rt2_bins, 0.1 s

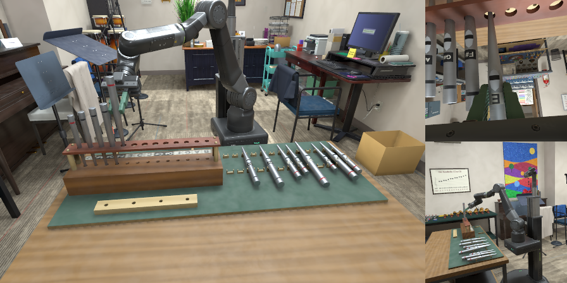R 482 -548 275, 85 -17 -49, 20 98 0, 20. Base. Camera 1214 -416 541, -85 19 -48, 22 98 0

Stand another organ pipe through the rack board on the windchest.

0 128 128 119 128 128 128 231 128 128 128
